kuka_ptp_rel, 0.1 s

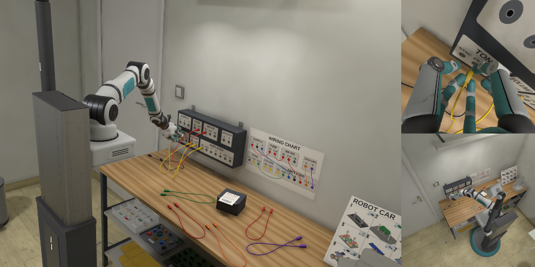R joints -31 67 76 81 -21 50, 771 320 933, 71 1 -70, -21 -95 -22, 40, tips 0 -36 147, 26 -8 146, 21 29 147, 0 11 145, -7 -10 146. Torso joints 837. Base. Camera -544 -1134 1688, 68 65 -34, 71 -70 9

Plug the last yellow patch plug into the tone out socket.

PTP_REL {A1 0.07, A2 0.17, A3 -0.34, A4 0.37, A5 0.07, A6 -0.46}
GRIP(25.3)
